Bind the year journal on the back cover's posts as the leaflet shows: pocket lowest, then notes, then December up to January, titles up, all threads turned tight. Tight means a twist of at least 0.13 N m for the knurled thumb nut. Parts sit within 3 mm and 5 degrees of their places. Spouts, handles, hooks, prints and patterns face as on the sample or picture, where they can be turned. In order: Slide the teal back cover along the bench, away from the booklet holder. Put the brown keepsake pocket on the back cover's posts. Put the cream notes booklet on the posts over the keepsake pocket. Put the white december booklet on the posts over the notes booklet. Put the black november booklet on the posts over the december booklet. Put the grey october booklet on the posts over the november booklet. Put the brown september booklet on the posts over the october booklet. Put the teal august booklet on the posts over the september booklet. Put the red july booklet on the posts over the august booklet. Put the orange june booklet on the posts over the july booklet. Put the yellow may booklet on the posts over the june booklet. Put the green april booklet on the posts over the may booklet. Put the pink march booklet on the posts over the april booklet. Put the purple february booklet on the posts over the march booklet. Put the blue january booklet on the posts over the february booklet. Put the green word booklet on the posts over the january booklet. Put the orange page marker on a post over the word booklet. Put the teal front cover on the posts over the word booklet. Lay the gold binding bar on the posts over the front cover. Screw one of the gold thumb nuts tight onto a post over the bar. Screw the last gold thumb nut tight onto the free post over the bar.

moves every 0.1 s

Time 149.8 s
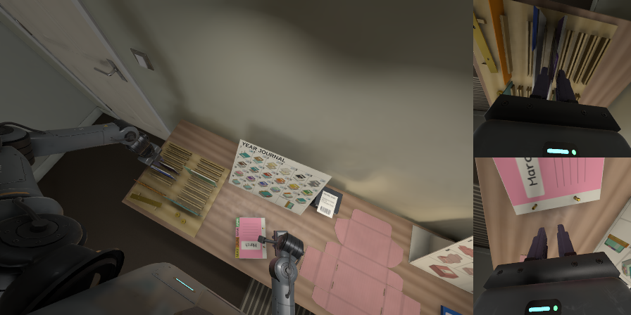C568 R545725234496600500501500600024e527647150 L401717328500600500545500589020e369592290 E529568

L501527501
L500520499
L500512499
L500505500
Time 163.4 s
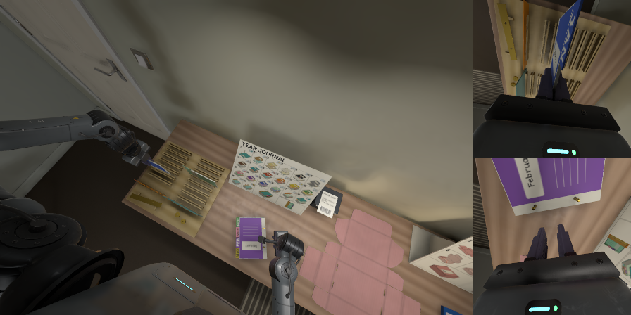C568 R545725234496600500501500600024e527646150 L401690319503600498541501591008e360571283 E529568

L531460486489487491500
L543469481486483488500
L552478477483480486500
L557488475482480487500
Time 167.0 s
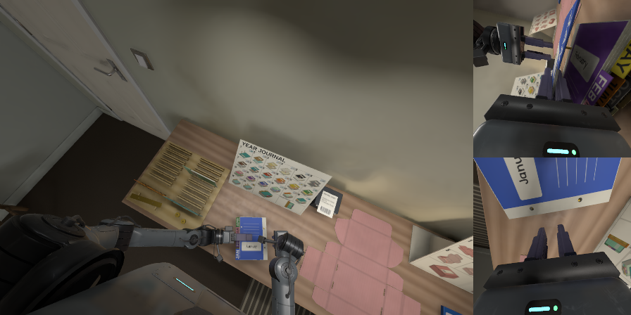C568 R545725234496600500501500600024e527646150 L518724239600508498492600500008e406649243 E529568

L502504500
L500506500
L499508500500500501500
L500509500500500506500
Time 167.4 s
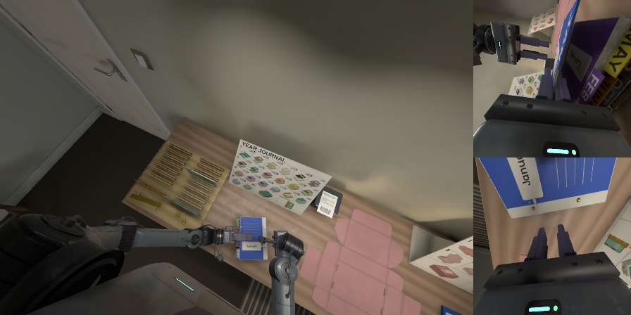C568 R545725234496600500501500600024e527646150 L519727239599510498490600500008e409649243 E529568

L501509500500500511500e494497507
L500506500500500508500
L500502500501500503500
L500500500
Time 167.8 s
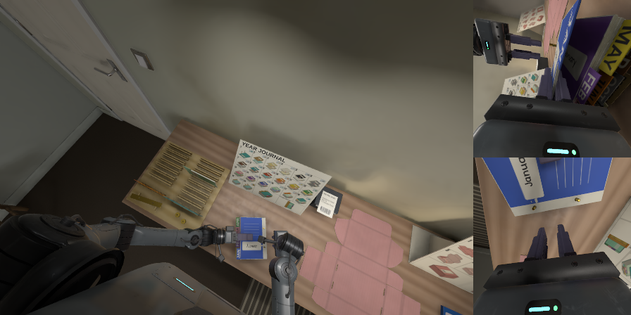C568 R545725234496600500501500600024e527646150 L519729239598519498481598501008e407649244 E529568

hold
L500500500500500500512
hold
hold
hold
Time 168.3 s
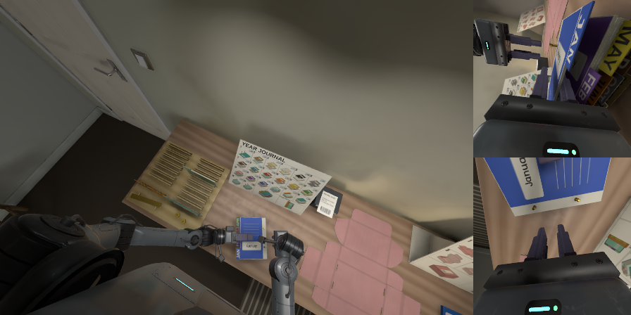C568 R545725234496600500501500600024e527646150 L519729239598519498481598501020e407649244 E529568

hold
hold
L499499500
L495500500
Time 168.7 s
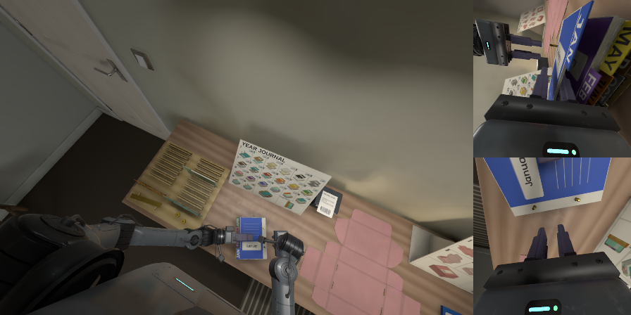C568 R545725234496600500501500600024e527646150 L519729239598519498481598501020e407649244 E529568

L489500501
L479500501
L471500501
L465497501
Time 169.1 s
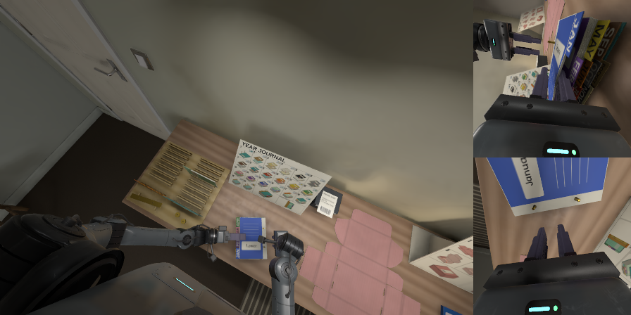C568 R545725234496600500501500600024e527646150 L508728239598519498481598501020e401647245 E529568

L463493503502500499500
L468483506505501499500
L476472510508502499500
L485461515511503499500
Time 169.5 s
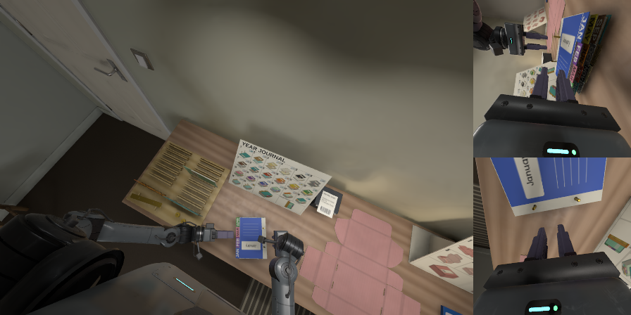C568 R545725234496600500501500600024e527646150 L496719243598519498482598510020e387639248 E529568

L490454518513504500500e468472528
L490456522513508503500e471467538
L487463526512513507500
L483474532511519512500
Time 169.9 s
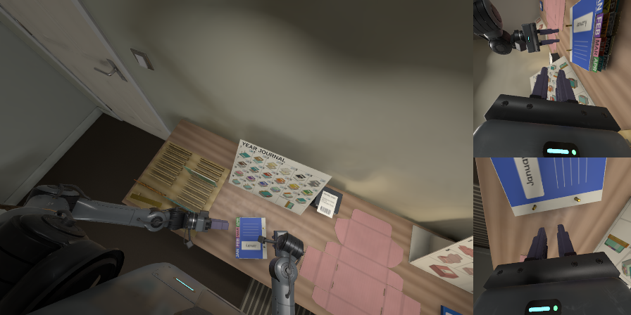C568 R545725234496600500501500600024e527646150 L490701253595528487477592532020e375625264 E529568

L478484535510525517500
L474490538510528520500
L471494541511529521500
L470495542514530520500
